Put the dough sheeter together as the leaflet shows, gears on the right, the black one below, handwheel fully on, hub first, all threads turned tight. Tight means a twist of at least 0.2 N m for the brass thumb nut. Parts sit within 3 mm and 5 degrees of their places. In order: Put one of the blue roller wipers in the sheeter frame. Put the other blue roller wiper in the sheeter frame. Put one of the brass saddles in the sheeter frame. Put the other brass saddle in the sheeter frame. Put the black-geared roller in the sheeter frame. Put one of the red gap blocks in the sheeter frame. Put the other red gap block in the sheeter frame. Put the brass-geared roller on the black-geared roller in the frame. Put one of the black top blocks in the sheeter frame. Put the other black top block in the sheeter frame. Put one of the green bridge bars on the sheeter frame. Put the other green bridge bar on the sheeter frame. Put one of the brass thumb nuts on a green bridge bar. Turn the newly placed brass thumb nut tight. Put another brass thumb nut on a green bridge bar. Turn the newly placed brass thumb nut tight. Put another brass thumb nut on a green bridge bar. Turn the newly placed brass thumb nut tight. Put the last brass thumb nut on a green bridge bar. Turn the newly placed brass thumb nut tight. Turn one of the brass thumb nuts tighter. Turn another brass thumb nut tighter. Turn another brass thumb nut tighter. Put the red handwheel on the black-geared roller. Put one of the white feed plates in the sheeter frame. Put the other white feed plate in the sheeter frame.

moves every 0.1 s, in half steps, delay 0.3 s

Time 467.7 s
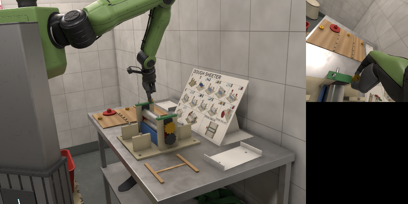C516 R491589573510599491494509599008t514530624i515562624m507544569r490540561e511474527

R500500500503506493500
R500502500505514485500m500500497r500501498
R500500500508516480500
R500498500510516481500
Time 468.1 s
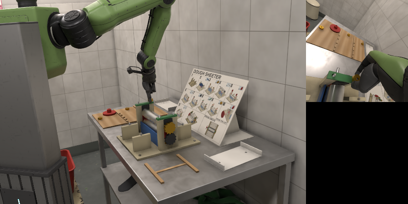C516 R491589573511599491495509599008t515530624i515562624m507544565r490541558e511474527

R504498499509516492500m500501499r500501499
R506498501507516505500
R508498500506518511500
R508498500507518513500
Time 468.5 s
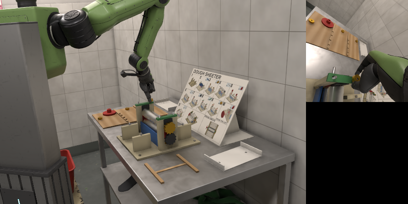C516 R491589573521598495508503600008t512530624i515562624m507544563r490542556e506474536

R508498500505518513500t509535484
R508500500507518513500
R508498500506520511500
R508498500506520511500t512536484
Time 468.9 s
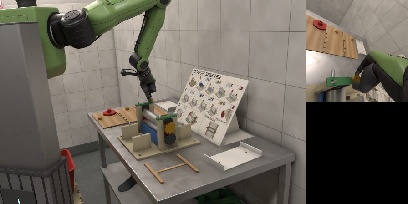C516 R491589573513599496519502598009t510530624i516562624m507545563r490543556e508474534

R508498500506518511500
R510500500506518509500
R510500500506520509500
R512500498506520509500t504533484
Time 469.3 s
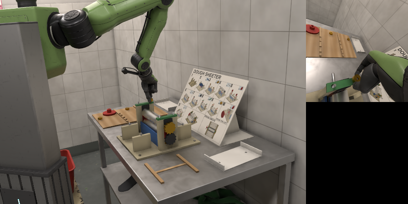C516 R491589574503600498531501595009t510530624i516562625m507545563r490543556e510475531

R513500495508518507500
R511498496508518507500
R511500496508520507500
R513500495508520507500
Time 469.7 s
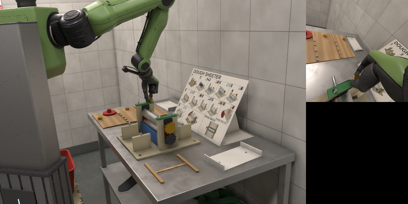C516 R491589574495600502544500590006t517533624i516561624m507545563r490543556e511476529

R513500495505514505500
R511500496
hold
hold
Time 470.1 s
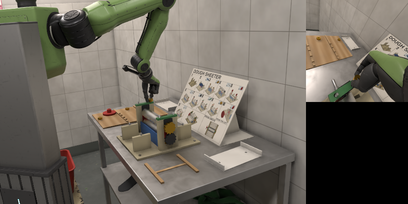C516 R491589574490599506553500585006t516532624i516561624m507545563r490543556e511477529

R503500495500500500500
hold
hold
hold
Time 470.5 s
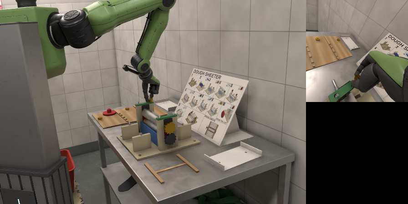C516 R490589574489599507554500584006t516533624i516561624m507545563r490543556e511477529

hold
R501500496500500500500
hold
hold
hold
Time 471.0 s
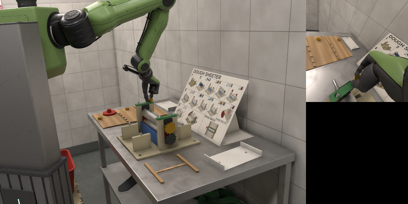C516 R490589574489599506553500585005t516533624i516561624m507545563r490543556e511477529

R505498495502502500500t503521492i503480492
R511498494504504499500t501505499i501495499
R515500495503504497500t500499500i500501500
Rt500499500i500502500
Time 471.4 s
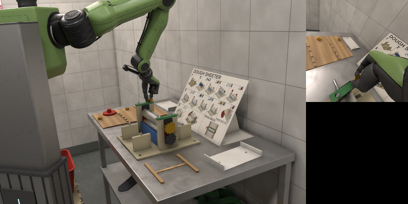C516 R490589574489599506553501585005t515533624i516561625m507545563r490543556e511477529

Rt499499499i500503500
Rt498496499i500505500m500500501r500500501
Rt498493499i500508500m500499506r500499505
Rt498494500i499506500
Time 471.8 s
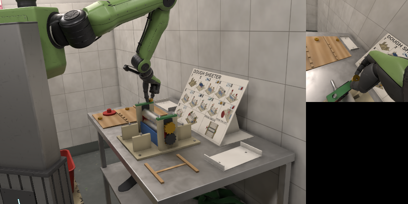C516 R492589574490599508554499584012t517528625i516565625m507545563r490543556e512477528

Ri499502500m499500506r500499505
Rt500500501m499500506r500499505
Rr500499505
Rm500500502
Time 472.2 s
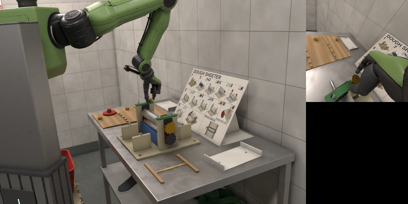C516 R492589574490599508554499584021t515522624i515572625m507544568r490542560e512477528

Rm500500502r500499502
hold
R500498498
hold
hold
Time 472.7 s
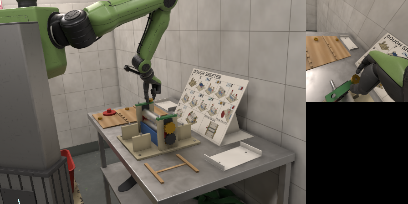C516 R492589574490599508554499584021t515522625i515571625m506543574r490540566e512477528

R498500498497490497500
R496502499492478493500
R498502498492474491500
R498502498492474491500
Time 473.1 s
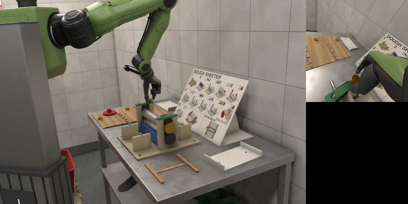C516 R492589574490599507554499584020t515522625i515571625m506543574r490540566e512477528

R498500498492472493500
R498500498492472493500
R498500498492474493500
R498498498494472493500
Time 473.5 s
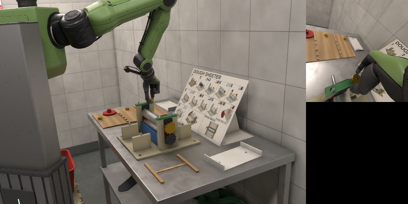C516 R492589574496600499533502594020t515522625i515571625m506543574r490540566e512476527

R500498498494472493500
R500498498494472493500
R500496498496472493500
R500496498497474495500
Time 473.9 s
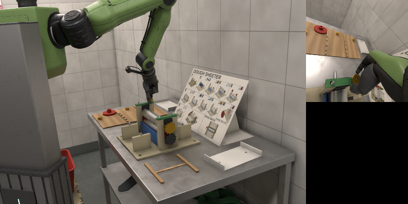C516 R491589574502600494516506599020t515522625i515571625m506543574r490540566e512475527

R500498498497484497500
hold
hold
Rt500505499i500497500
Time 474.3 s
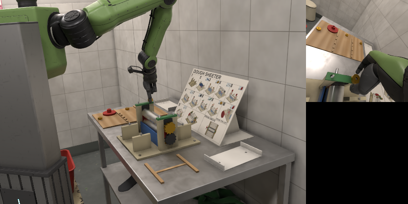C516 R492589574508599492496508600020t515522625i515571625m506543574r490540566e512475525

Rt500513500i500489501
hold
Rt500502500i500496500
Rt501508496i501493496m500500499r500500499
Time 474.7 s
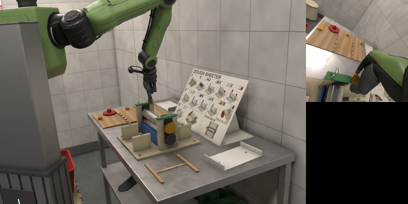C516 R492589574508599492496509600014t515527624i515568626m506543574r490540566e512474525

Rt503521491i504481491m500500497r500500497
Rt504532486i506472486
Rt504533486i505472487m500500497r500500497
Rt504534485i506470486m500500497r500500497
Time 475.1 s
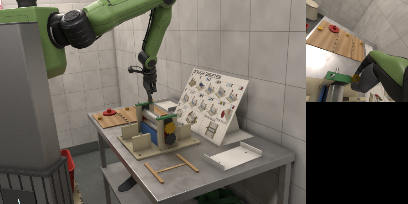C516 R492589574508599492496509600010t515529624i516563625m506544573r490540565e512475525

Rm500500497
Rm500500497r500500497
R498498498500502498500m500500497
R498500498502506491500m500500497r500501497
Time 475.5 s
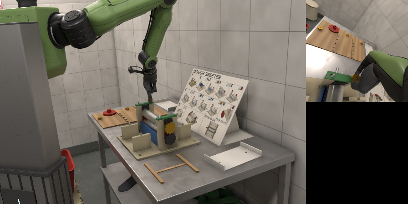C516 R492589574508599492496509600008t515530624i515562624m506544569r490540561e512475525

R498500498504512483500
R496498499508514478500m500500497r500501498
R496498499508514482500
R498498498507514494500
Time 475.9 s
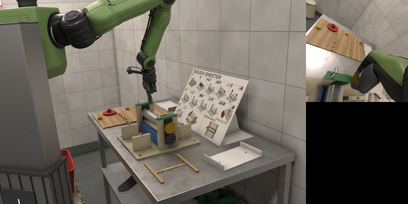C516 R492589573512599492499508600008t516530624i515563624m506544566r490541558e511474527

R502498500506516507500t504534485m500501499r500501499
R504498499505518513500
R502496500505518515500
R502498500505516513500
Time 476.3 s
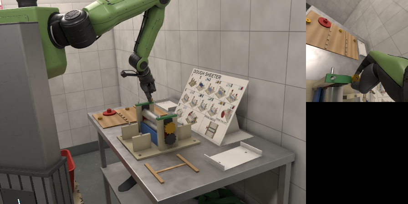C516 R492589573520598495510503599008t515530624i515562625m506544563r490541557e507474536

R504498499506516511500
R504496499506518511500
R504496499506518511500
R504498499506518511500
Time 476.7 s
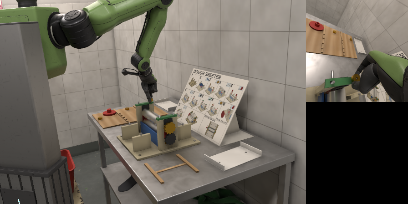C516 R492589573509600497523501597009t513530623i515562625m506545563r490542556e509475532

R504498499506518511500
R504498499506516509500t509533485r500501500
R504498499506516509500
R504498499506518509500
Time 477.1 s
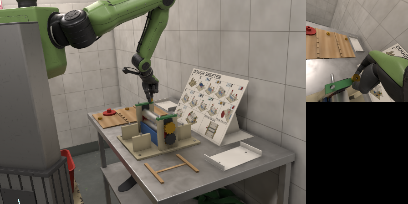C516 R492589573499600500537500593008t511531623i516563625m506545563r490542556e511476529

R503498497506518509500
R503498497506516507500
R503498497506516507500
Rt510534485
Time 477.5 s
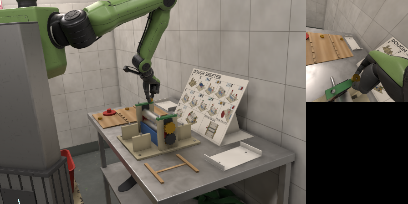C516 R492589573493600505548499588008t512530623i516563625m506545563r490543556e512477528

R502498500502504502500
R502498500
hold
Rt508526490i504477490
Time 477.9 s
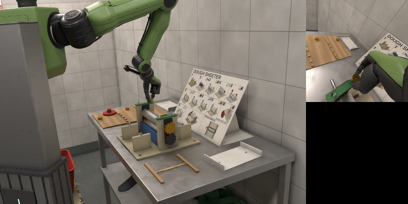C516 R492589573490599507554499584009t512530623i516562625m506545563r490543556e512477527

Rt502509498i501492498
Rt500499500i500501500
Rt500498500i499502500
Rt500498500i499503500
Rt500497500i499504500
Rt502494500i500505500m500499505r500498504
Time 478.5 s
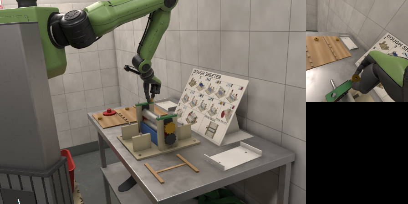C516 R492589573490599508554499584011t512528624i516563625m506545563r490543556e512477527

Rt503495500i500504500m500498507r500499505
Rt502498500i500503500m500498507r500499505
R499500496m500500506r500499505
Rm500501504r500499505
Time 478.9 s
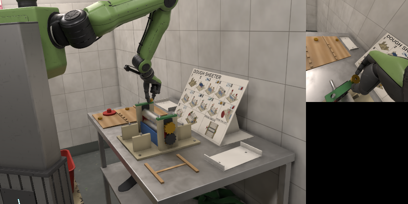C516 R492589574490599508554499584019t513523624i515569625m506544566r490542558e512477527

Rm500500502
Rm500500502
hold
hold
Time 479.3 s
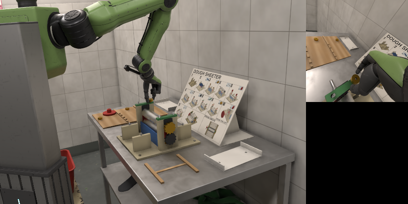C516 R492589573490599508554499584020t514522624i515571625m507543573r490541564e512477527

hold
R498500498497490497500
R496502499492478493500
R496502501492474491500
R498502500492472491500
R498500498492472493500
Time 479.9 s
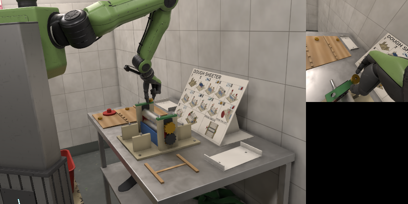C516 R492589573491599506552499586020t514522624i515571625m507543574r490541566e512477527

R497500497492472493500
R498500498494474493500
R498498500494474493500
R498498500494472493500
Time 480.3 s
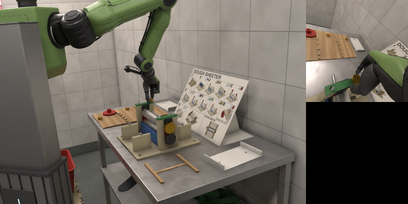C516 R492589574497600498530503595020t514522624i515571625m507543574r490541566e512476526

R498498498494472493500
R500498498496472493500
R500496498496474493500
R500498498497484497500
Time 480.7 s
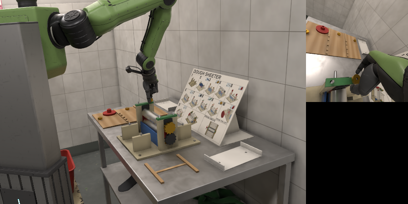C516 R491589574502600494513506599020t514522624i515571625m507543574r490541566e512475526

hold
hold
Rt501503500i500497500
Rt500511500i500490500
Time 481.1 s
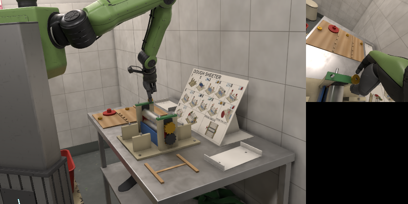C516 R492589574508599492496509600020t514522624i515571625m507543574r490541566e512474526

Ri500490500
Rt500505500i500493500
Rt501508498i501494498m500501499r500500499
Rt503521492i504481492m500500497r500500497
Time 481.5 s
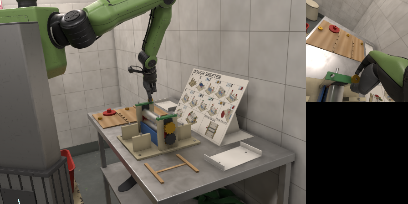C516 R492589574508599491495509599012t514527625i515564625m507543574r490541566e512474526

Rt505534486i506470485
Rt504534486m500500497r500500497
Rt503532487i504472487m500500497r500500497
Rt503533486i505471487m500500497
Rt504535485i506470485m500500497r500500497
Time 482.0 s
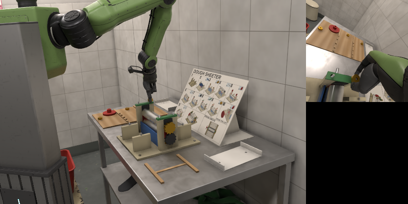C516 R492589574508599491495509599010t515528624i517562624m507543572r490541563e512474526

Rm500500497
Rt503534485m500500497r500501497
R504498499502500498500
R503500497504506489500m500500497r500501498
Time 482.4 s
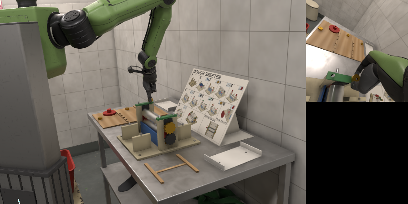C516 R491589574508599491496509599009t516529624i516562625m507543568r490541560e512474526

R504500499506512482500
R502500500508514480500t501532486i506469485m500501498r500501499
R504498499508516482500
R506500499509516492500
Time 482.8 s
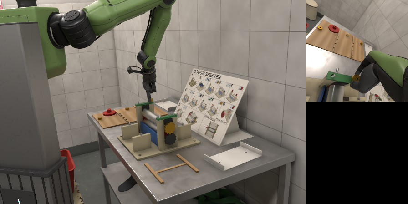C516 R491589573513599492499508600008t517530624i515562624m507544564r490542557e510474529

R508500500507518505500
R510500500507518513500
R510498500505518513500
R510498500507518513500
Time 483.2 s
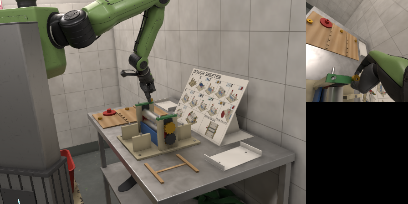C516 R491589574520598495510503599008t516530624i517562625m507544563r490543556e507474535

R512500499506518511500
R512500499506518511500
R512498499506518511500
R512498498506518509500
